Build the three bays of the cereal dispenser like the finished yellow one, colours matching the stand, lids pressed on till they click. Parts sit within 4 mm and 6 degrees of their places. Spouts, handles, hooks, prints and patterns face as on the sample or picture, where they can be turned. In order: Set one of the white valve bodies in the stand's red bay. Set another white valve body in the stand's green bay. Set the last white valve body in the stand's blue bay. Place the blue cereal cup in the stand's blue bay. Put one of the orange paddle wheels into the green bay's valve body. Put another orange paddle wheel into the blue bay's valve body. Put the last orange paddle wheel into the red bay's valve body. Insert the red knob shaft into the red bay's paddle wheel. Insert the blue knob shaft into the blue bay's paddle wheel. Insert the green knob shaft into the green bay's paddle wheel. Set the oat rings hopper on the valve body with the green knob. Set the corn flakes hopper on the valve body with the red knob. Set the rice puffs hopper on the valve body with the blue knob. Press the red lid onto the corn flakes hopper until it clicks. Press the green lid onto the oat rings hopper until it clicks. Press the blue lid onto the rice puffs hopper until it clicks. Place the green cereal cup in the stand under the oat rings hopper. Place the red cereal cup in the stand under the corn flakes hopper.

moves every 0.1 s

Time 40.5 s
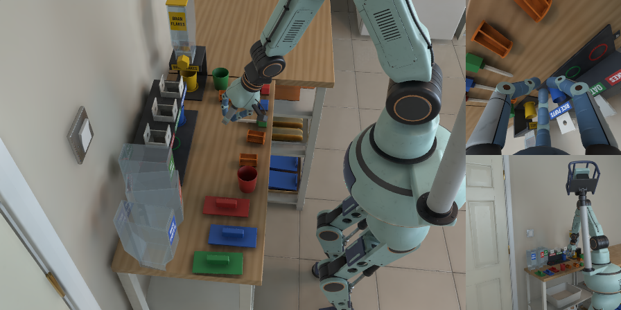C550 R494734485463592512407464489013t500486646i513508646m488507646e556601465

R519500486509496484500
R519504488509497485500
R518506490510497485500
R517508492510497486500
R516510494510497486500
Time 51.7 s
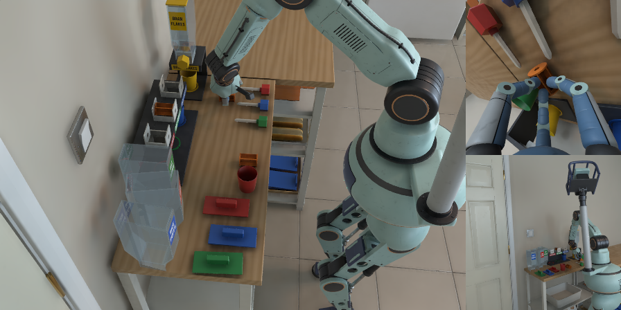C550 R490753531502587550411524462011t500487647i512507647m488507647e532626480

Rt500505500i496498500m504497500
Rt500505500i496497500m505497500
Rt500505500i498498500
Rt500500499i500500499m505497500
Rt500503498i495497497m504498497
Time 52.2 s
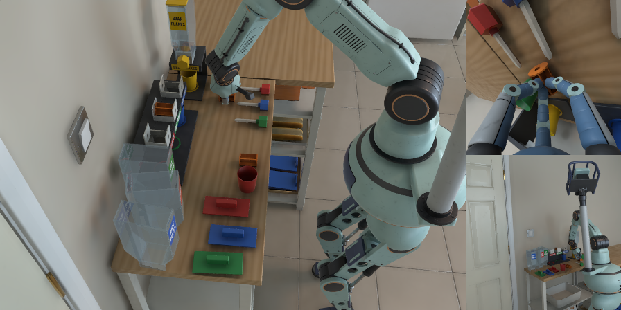C550 R490753531502587550411524462003t500491647i510506647m493503648e532626480

Rt500507496i490494494m508496494
Rt500511495i486492492m512494492
Rm512494492
R500497500
R500487500t500507496i490494494m509495494
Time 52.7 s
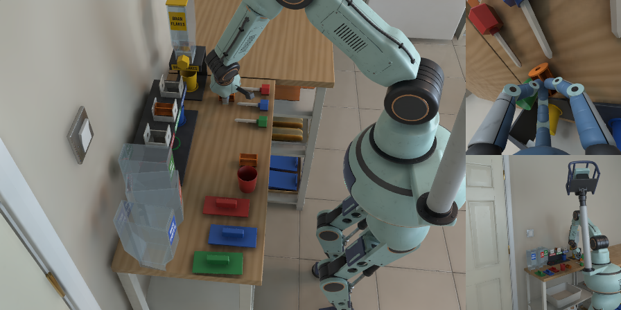C550 R490752531502587550411524462000t500493646i509505646m494503646e532625480

R498475498t500506497i491494495m508496496
R492464494
R486457489
R481455485m508496495
R477455484500501500500
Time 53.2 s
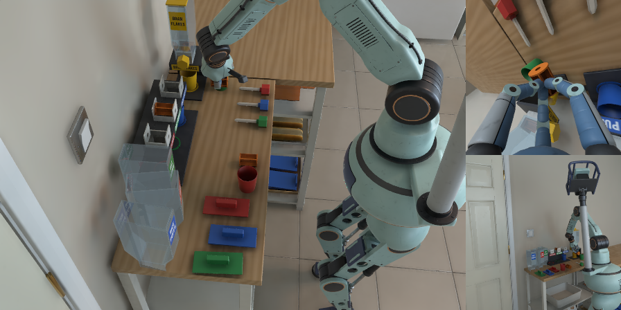C550 R485733527502587550411524462001t500493646i509505647m494503646e539615473

R475456482500502500500
R474458481500502500500t500507496i490493494m509495494
R471460480500502500500t500508496i489493494m510495494
R468463479500502500500
R465467478500502500500
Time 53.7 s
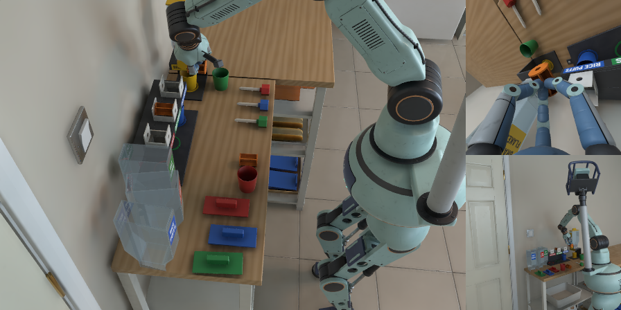C550 R468708514503587550409524465000t500493646i509505647m494503646e541612466

R463475478500502500500t500509495i487492492m511494493
R463489481
R466501485
R476509491t500508496i488493493
R487511496t500506497i491494495m508496495
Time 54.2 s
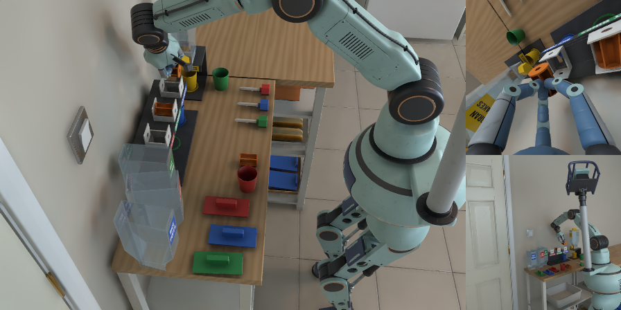C550 R451705506505587549409524466000t500493646i508505647m494503646e530622463

R495507500
hold
hold
R501506500499499498500
R501511501498498497500
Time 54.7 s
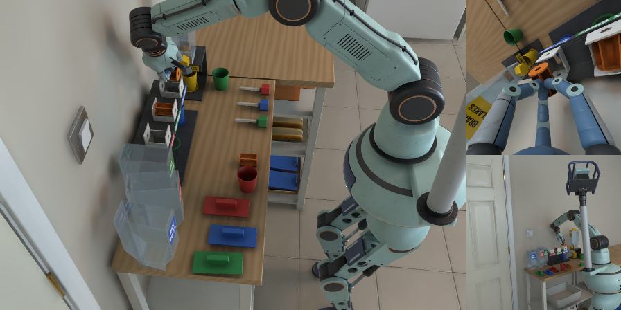C550 R450707506505587549409524466000t500493646i509505647m494503646e528624463

R500516501498498498500
R500518501
R501519500
R500518500
R500515500
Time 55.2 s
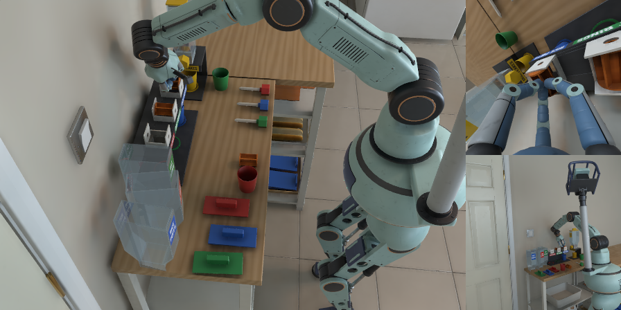C550 R450718506506588548410526464000t500493646i509505647m494503646e526628464

R500513500
R500507500
R500502500
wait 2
Rt500503498i495497497m504498497
Rt500499500i499500500m501500500
Rt500498500i502501500m498501500
Rt500496500i504502500m497502500
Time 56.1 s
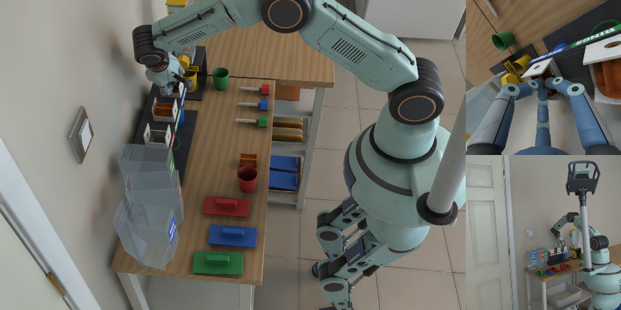C550 R450720506506588548410525464004t500491646i510506647m492503646e525629464

Rt500494500i505503500m495504500
Rt500493500m495504500
Ri501500500
hold
R500495497t500498501
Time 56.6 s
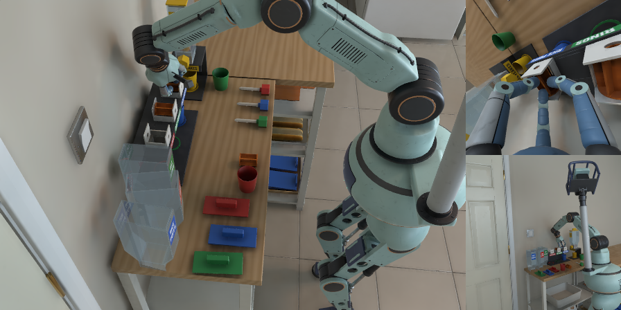C550 R450720506506588548410525464015t500484646i513508647m487507646e525629464

R499486492t500499500i498499499
R502480487499502500500t500504498i494497497m505497498
R507479484496504500500t500501500i499500500m499501501
R516480482493508500500t500503499i497498499m503498499
R527484479491511501500t500505498i494497497m506497497
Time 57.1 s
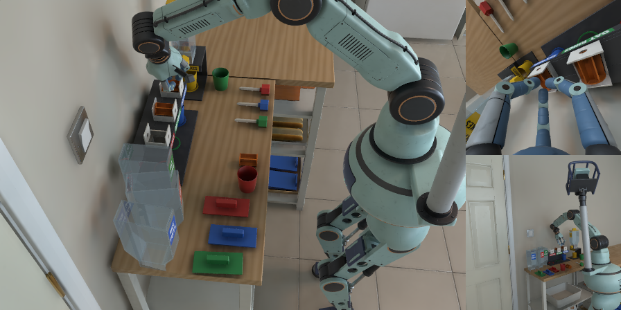C550 R454711499508590542408523468011t500485646i510506646m488507646e529623462

R533488478489513501500t500500501i503501501m499501501
R536491479488514500500
R536496482488514500500
R534500484489514501500
R533504487488514501500
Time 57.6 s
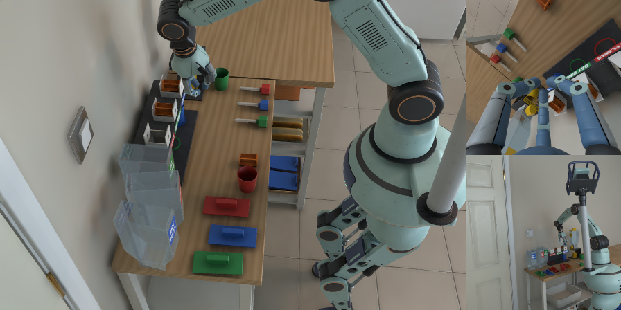C550 R475708486514597517402516491013t500485647i513507647m487507647e542610462

R532508489488514500500
R531512492488514500500
R529516494488514501500
R528518496488514501500
R526521496489513501500
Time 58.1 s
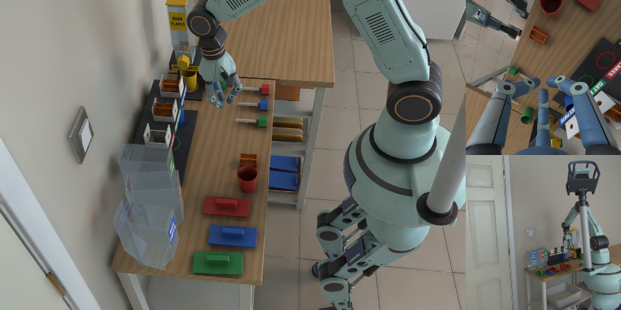C550 R490715482514599494402514511013t500485647i513507647m487508647e550604466

R524522496489513501500
R523523495488513500500
R521525495488513501500
R519527494489514501500
R517528492489513501500
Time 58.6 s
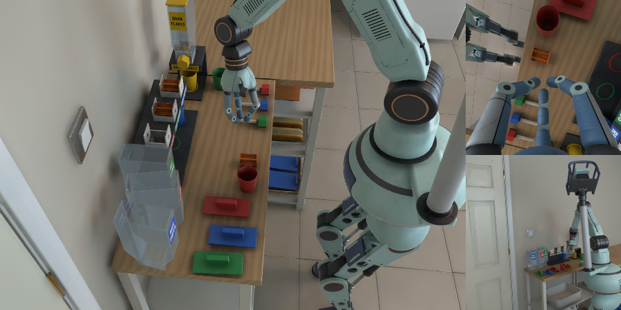C550 R501728479507595470407517532013t500485647i513507647m487508647e551605472

R515530490489513501500
R512529490490513501500
R509528489490511501500
R506524490492509501500
R502518491495507501500
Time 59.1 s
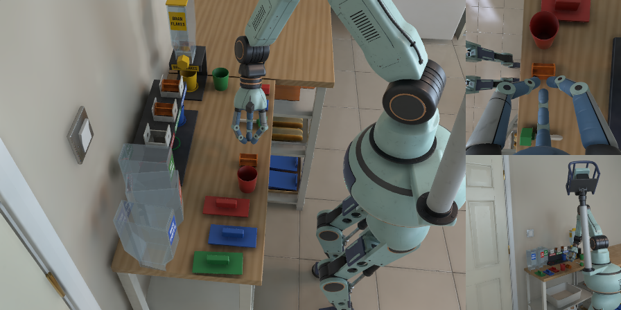C550 R507744473497588452416524548013t500485647i513507647m487508647e545613480

R501511494497504501500
hold
hold
hold
R499508496
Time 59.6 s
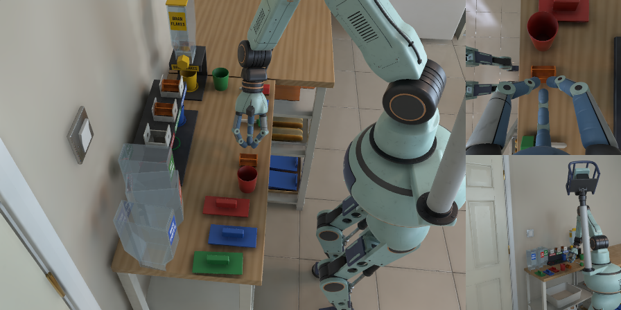C550 R507746471495587450417524551013t500485647i513507647m487508647e543614481

R499516492
R499516491
R499512493
R500507496
hold
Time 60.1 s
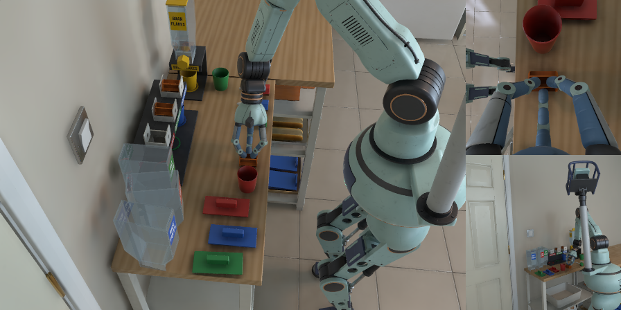C550 R507753467495586450417524550013t500485647i513507647m487508647e539619481

hold
R500500500
Rt500505500i495498500m505497500
hold
Rt500506500i495498500
Rt500506500i495497500m505497500
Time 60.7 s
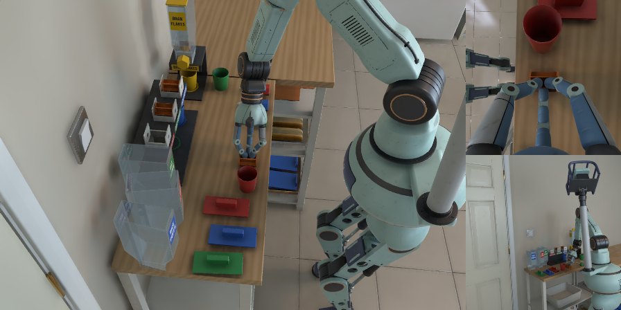C550 R507753467495586450417524551005t500490647i509505647m491506647e539619481

Rt500506499i499500499m501499499
Rt500503498i496498498m505497497
Rt500506496i492496495m509494494
Rt500508494i488493492m514491491
R500499500t500509495
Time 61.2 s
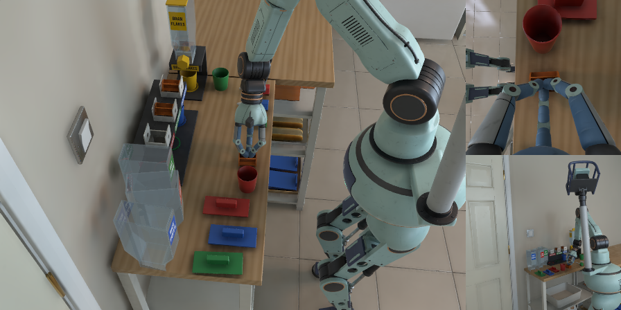C550 R507753467495587450417524551000t500493646i507503645m492506647e539619481

R500490500t500505497i493497496m509493494
R498478500i493497496
R490467499
R481460497m509494495
R473459496
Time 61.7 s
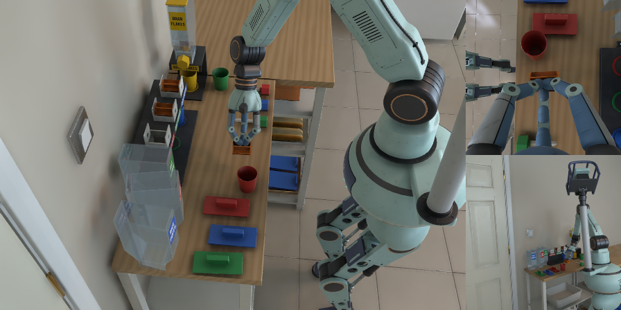C550 R501737467495587450417524551001t500492646i507503645m492505647e545611477

R468460496t500506497i492497495
R465461497499501500500t500507497i490496495m511493494
R463462496t500508496i489495494m512492493
R462464496500501500500i489495493m512492492
R460465496i488495493
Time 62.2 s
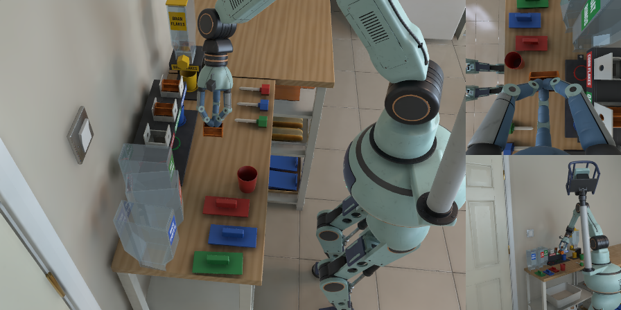C550 R483718465494587450418524552000t500492646i507502645m492505647e548607471

R459468496
R457471496
R455475497500501500500
R453481496
R455493496t500509495
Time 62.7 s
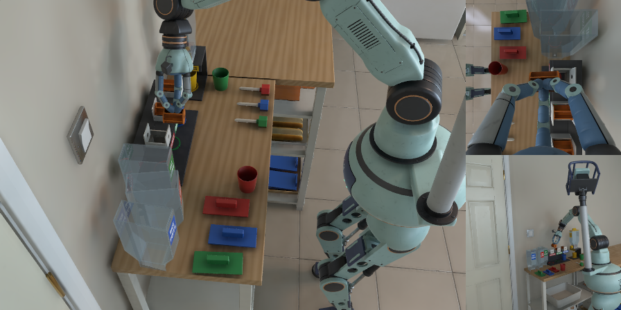C550 R457702462495587451418525552000t500492646i506502645m492505647e539615470

R460504496i488495492
R471510498
R484512500i489495494m512492493
R494507500t500507496i491496495m510493494
Rt500506497i493497496m508494495
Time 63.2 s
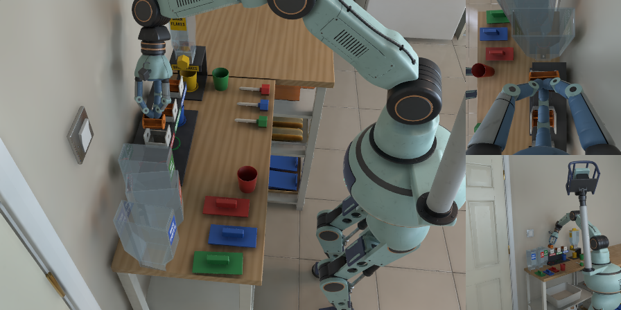C550 R446707461495587450418525552000t500493646i507503645m492505647e529626471

hold
hold
R501503499502503499500
R502507498504505498500
R502512498503504498500
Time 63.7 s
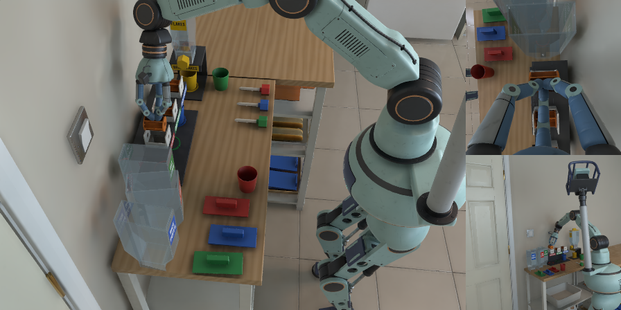C550 R446709461494588454421524557001t500492646i507503645m492505647e530625470

R501518499
R500521500
R500520500
R500518500
R500513500
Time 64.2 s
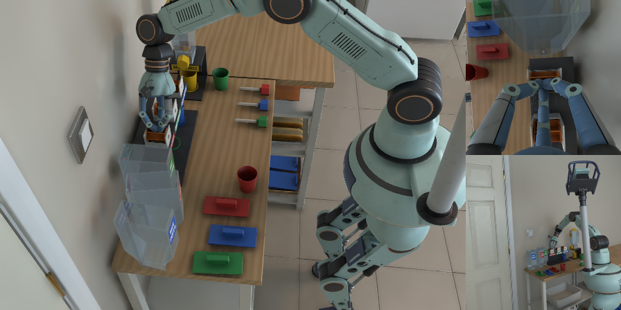C550 R446719461494589454422525557001t500492646i507503645m492505647e527628470

R500507500
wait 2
Rt500504498i494498497m506495497
Rt500501499i498499499m502498499
Rt500499500i501501500m499501500
Rt500497500i503502500m497502500
Rt500495500i504503500m496502500
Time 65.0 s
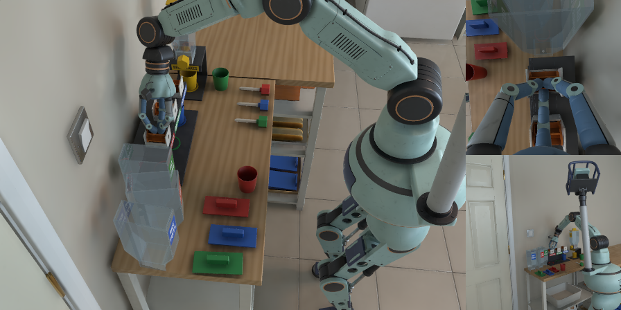C550 R446720461494589454422524557005t500490646i509504646m489507647e527629470

hold
Rm498501500
Rt500498500
R500499501
R500493504
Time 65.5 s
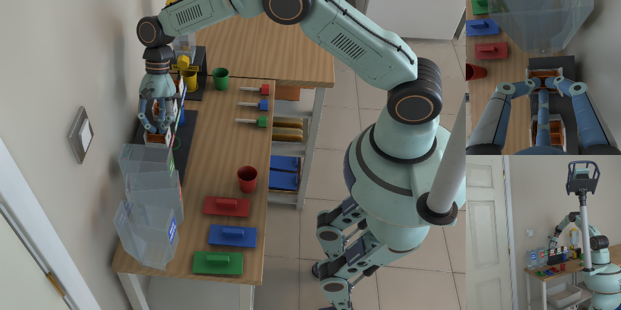C550 R446720461494589454422525557012t500486646i511506646m487508647e527629470

R501486507
R501485508i501501501
R501487507t500499501
R500493503i501502501
hold
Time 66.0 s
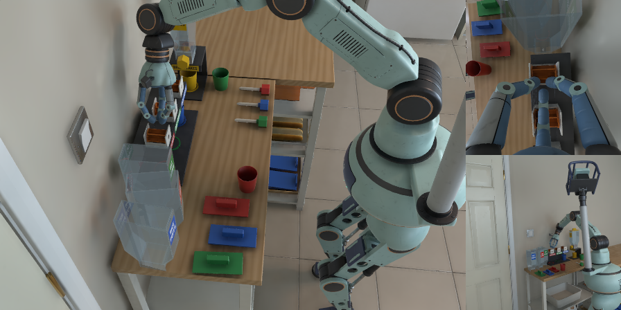C550 R447714464494589454422524557013t500485647i512507647m487508647e529627471

R500500500i501501500
hold
R501499502t500495500i505503500m495502500
R504495509t500484500i514508500m486508500
R509490518
R514483528
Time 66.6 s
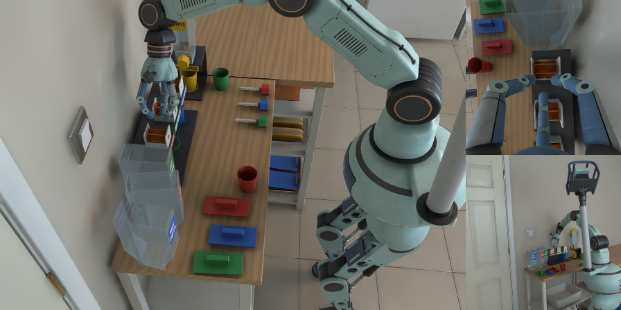C550 R449711468494589454422524557037t500472647i522513647m477513647e530625473

R517478535
R522483539
R526491539
R529499539500497501500
R532505540500494503500
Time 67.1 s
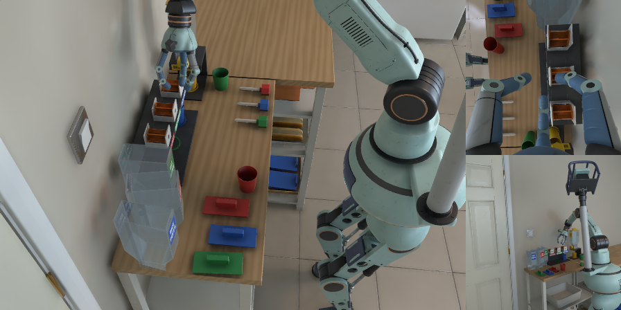C550 R460704487494588454421524557046t500469647i527515647m473516647e538619481

R533509538500492504500
R534511537500491504500
R535513537500490504500
R534514536500490505500
R534517536500490505500
